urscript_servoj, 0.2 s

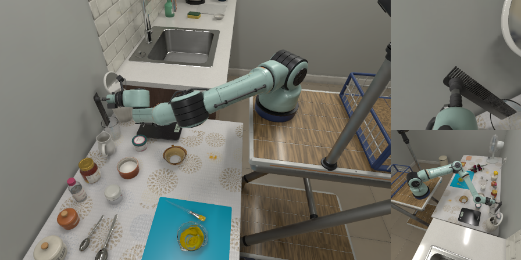R joints -45 88 -56 89 21 -52 -93, 1032 5 229, 99 7 -9, 0 -80 -60, 0. Camera 468 782 879, 11 -71 -70, -99 -16 0
servoj([-0.7859, 1.5409, -0.9730, 1.5490, 0.3586, -0.9039, -1.6305])
rq_move(255)

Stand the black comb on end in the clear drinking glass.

servoj([-0.7657, 1.5998, -0.9565, 1.4786, 0.4138, -0.8921, -1.6623])
